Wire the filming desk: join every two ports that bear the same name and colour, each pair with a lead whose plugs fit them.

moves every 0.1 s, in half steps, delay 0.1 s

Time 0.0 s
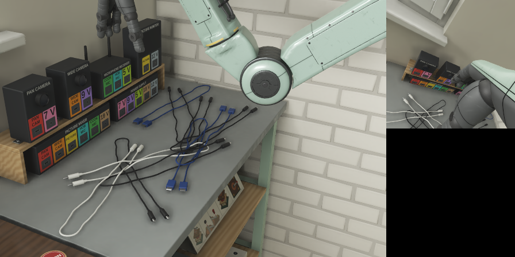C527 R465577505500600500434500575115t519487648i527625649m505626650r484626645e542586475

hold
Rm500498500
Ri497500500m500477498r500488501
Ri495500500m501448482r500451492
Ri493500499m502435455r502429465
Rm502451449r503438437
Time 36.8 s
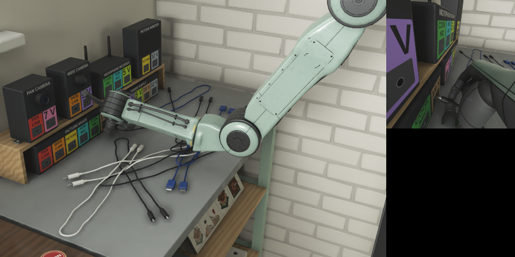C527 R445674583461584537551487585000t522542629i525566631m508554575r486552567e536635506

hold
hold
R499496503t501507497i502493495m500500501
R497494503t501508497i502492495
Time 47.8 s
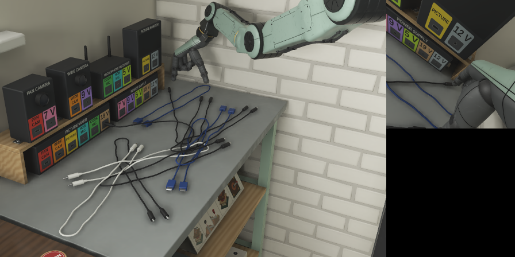C527 R503660659511599495411512544080t520487647i520621650m508552590r486548580e555597573

hold
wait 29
R489498497
R478500497
R471518495
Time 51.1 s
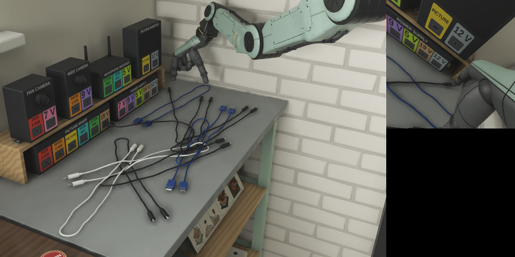C527 R502660659511599495411512544080t520487647i520621650m508552590r486548580e555597573

R473538494
R480542496
R489536499
R497528499
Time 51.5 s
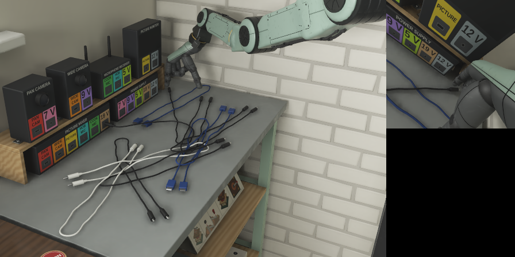C527 R496666658511599494411513544080t520487647i520621650m508552590r486548580e551593574

R502518499
R507512502
R516506503
R525502504
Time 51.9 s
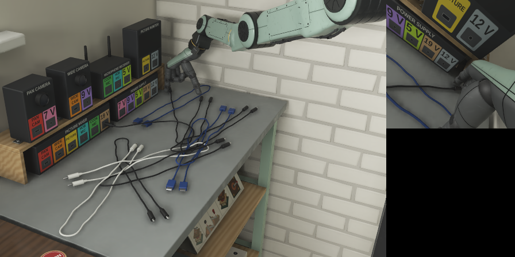C527 R497671658511599494411513544080t520487647i520621650m508552590r486548580e551590575

R531502504
R533500504
R532500500i500505498
R527500497
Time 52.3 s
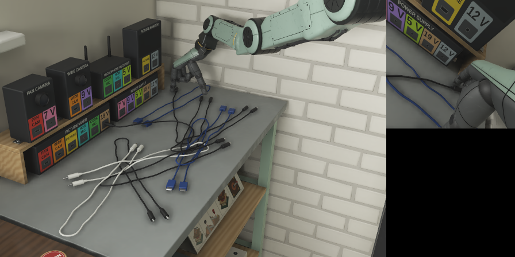C527 R503672659511599495411512544081t520487647i520621650m508552590r486548580e555595574

R520500497
R508494499
R498486501i500504499
R496470499
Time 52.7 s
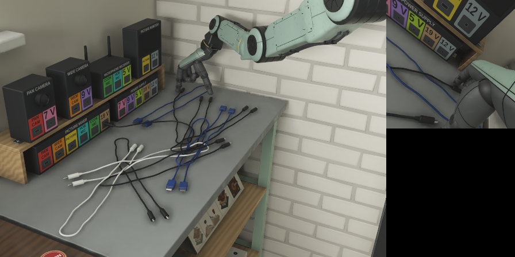C527 R507671659511599495411512544080t520487647i520621650m508552590r486548580e558600572

R498460501
R500472500
hold
hold
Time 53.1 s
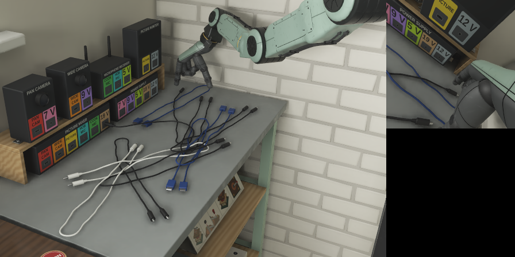C527 R507665659511599495411512544082t520487647i520624649m508552590r486548580e558600572

hold
hold
R499498498
hold
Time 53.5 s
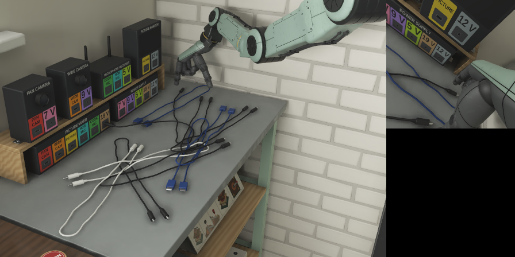C527 R507665659511599495411512544082t520487647i520624649m508552590r486548580e557600572

hold
hold
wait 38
R506490498508496499500t500507502i500498501
R509480495518492498500t500510501i500495501
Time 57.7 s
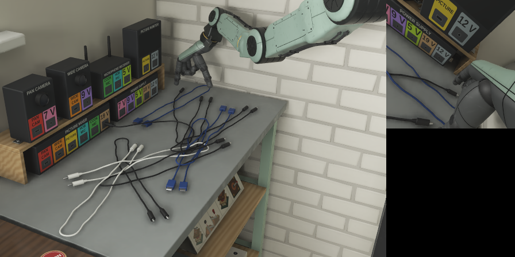C527 R506664659511599495411512544082t520487647i520624649m508552590r486548580e557600572

R496486499532488496500t500513501i500492501
R475496508544482494500t500512500i500490500
R459508516545480496500t499511500i499490500
R454516522539484497500t500511500i500490500
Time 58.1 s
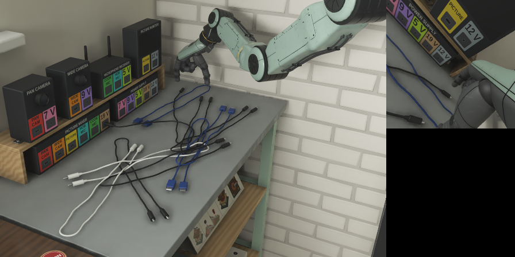C527 R505662660513597519407505537064t520500649i520615650m508552590r486548580e558612563

R463518521525490498500t500510495i500490500
R473516515512496498500t501511488i500489494
R484508508504498501500t501510484i500489489
Ri501490484
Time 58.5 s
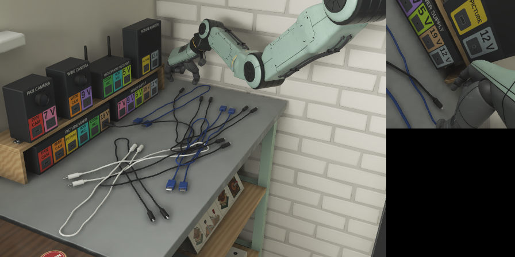C527 R497665665513591538405501530043t520514644i520602649m508552590r486548580e555614560

Rt501506491i502491486
Rt501508495i502491491
Rt501510497i502490497
Rt501510498i502490499
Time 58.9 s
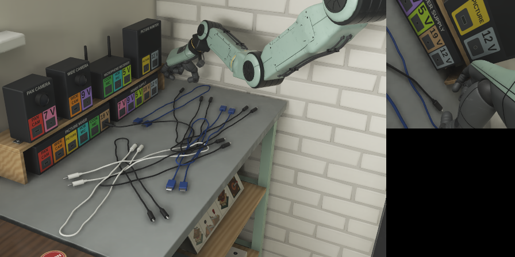C527 R496665665512591539405500530027t522524630i522588631m508552590r486548580e555614560

Rt501506500i501495500
Rt500503500i500495500
Rt500499500
Rt500500499
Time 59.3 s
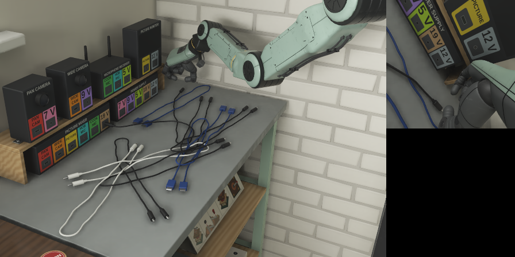C527 R496665665512591539405500530014t522533629i523580631m508552590r486548580e555614560

Rt500502500i500499500
Rt500500499i500498499
R501502502t500500501i500500499
R502510506t500500499i500499500
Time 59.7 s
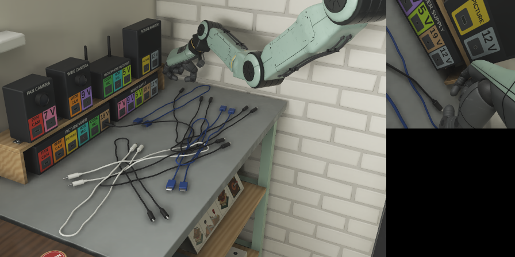C527 R496665665512591539405500530012t522533628i523577630m508552590r486548580e555614560

R503520509t500505499i500496499m500500498r500500498
R504532511t501509497i502492497m500499496r500500496
R504540513t500500501i500501500m500501500r501500500
R503542509t500498501m500501502r500500502
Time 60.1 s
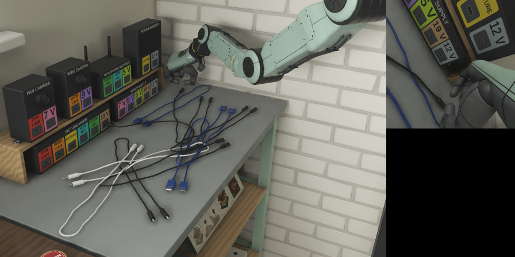C527 R497671668512592538405500530004t523539627i525572628m508552587r486548577e555612562

R501536504m500501503
R500526500
R500516500
hold
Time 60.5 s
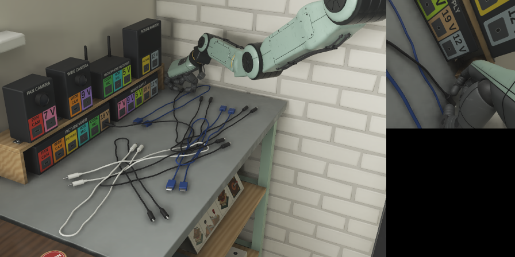C527 R497677669512591539405500530010t522535628i524576629m508553590r486548580e554609564

hold
Rt500500501i500501502
hold
Rt500501501i500500502
R499506498499502498500t500505500i500497501
R499504496499504498500i500496501
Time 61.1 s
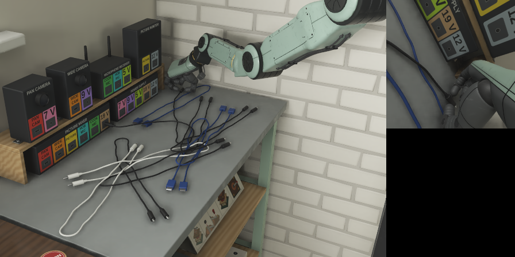C527 R497677669512591539405500530009t522536629i524576630m508553590r486548580e554609564

R499506496i500495501
R501510497t500502500i501495500
Ri501495500
Rt500502500i501495500
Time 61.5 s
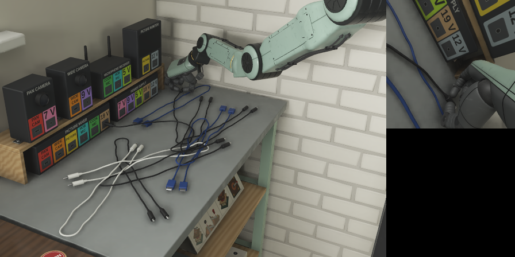C527 R497677669513591539405500532002t522540629i524571630m508553590r486548580e554609564

Rt500503500i500496501
Rt500500499i499500500
Rt500502498i500499499m500500497r500500497
Rt501503498i501498499m500499496r500500496
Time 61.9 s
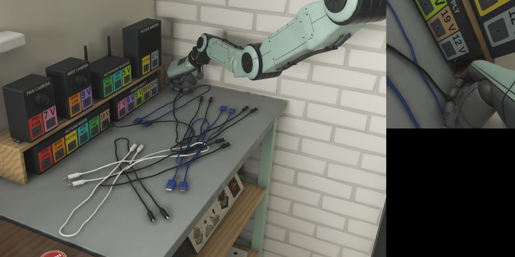C527 R497677669513591539405500532000t522541629i525568630m508553590r486548580e554609564

hold
R501506497t500503499i500497500m500500496r500500496
R501502496m500500496
R501494497500500500500t500504499m500500496r500500497
